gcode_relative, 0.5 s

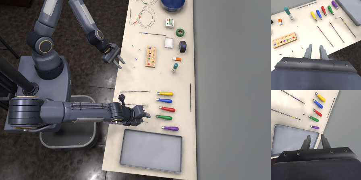R 603 -217 220, 62 10 -78, 73 30 62, 36. L 491 136 146, 60 -33 -73, -57 -81 -10, 26. Base. Camera 518 -477 1150, 4 40 -91, 100 -4 3

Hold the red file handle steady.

T1 G91 G1 X71.9 Y50.0 Z-59.8 A-22.1 B3.5 C18.0 S36.3
T2 G91 G1 X45.9 Y-63.3 Z-35.5 A-2.3 B2.1 C16.7 S25.7
